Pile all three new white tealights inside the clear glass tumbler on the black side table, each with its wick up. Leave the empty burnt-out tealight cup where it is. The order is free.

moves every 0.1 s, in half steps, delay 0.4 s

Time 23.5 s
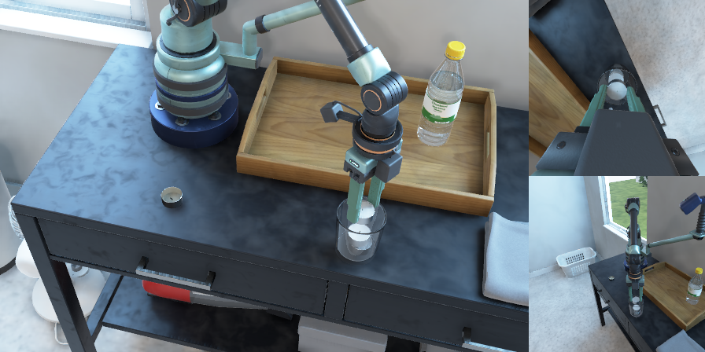C548 R539706419500600500426500433037

R500504500500500500505
hold
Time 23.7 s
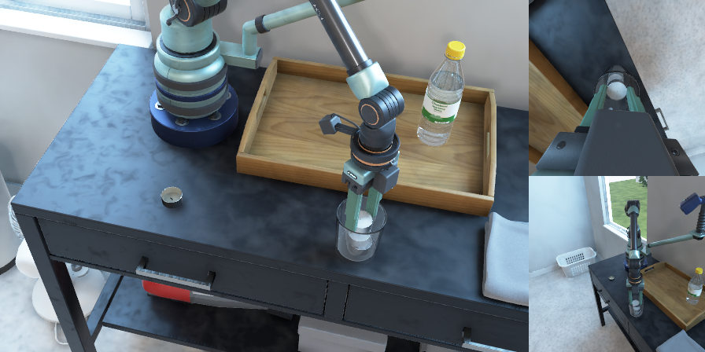C548 R539712419500600500426500433037

hold
hold
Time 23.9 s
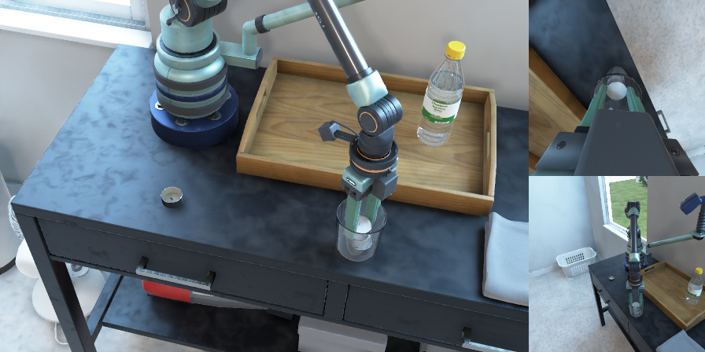C548 R539715419500600500426500433037

hold
hold
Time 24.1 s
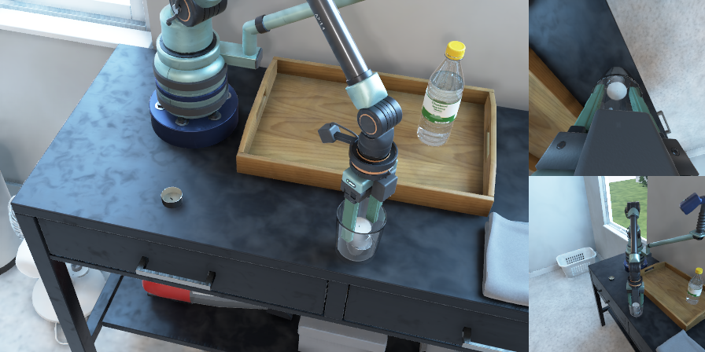C548 R539715419500600500426500433046

hold
R500492500
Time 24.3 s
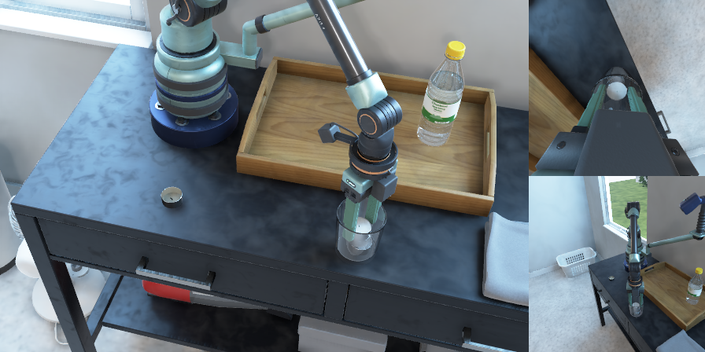C548 R539715419500600500426500433042

R500480500
R500462500
R500446500498500499504
R500426500495500497500
R499414502490500490512
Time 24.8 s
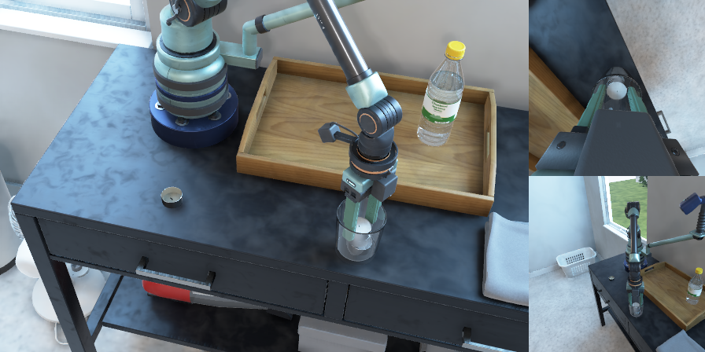C548 R539714419500600500426500433042

R499420502482500483500
R499436502477500480508
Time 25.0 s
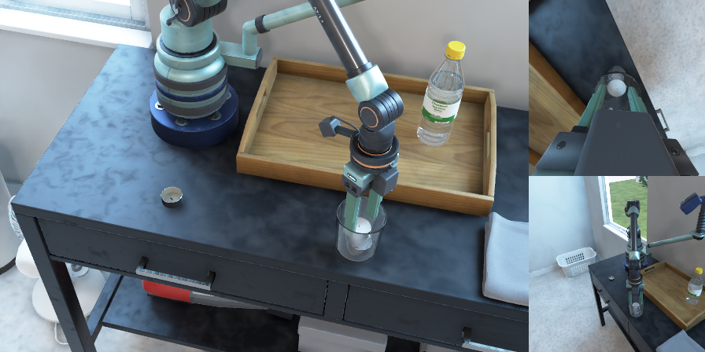C548 R539710419500600500426500433042

R500446500476500479500
R500452500476500479509
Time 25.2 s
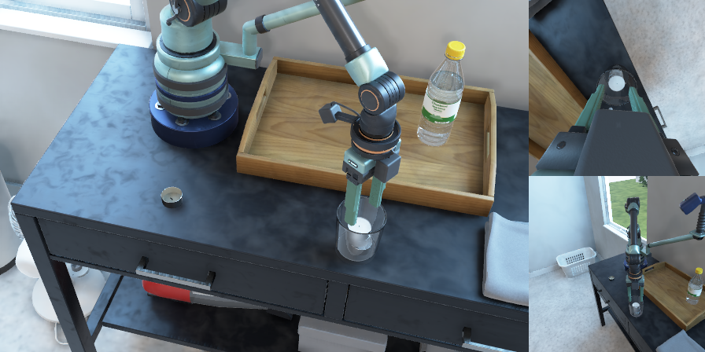C548 R539702419501600498426500433046

R500454500474500478500
R500454500474500478507
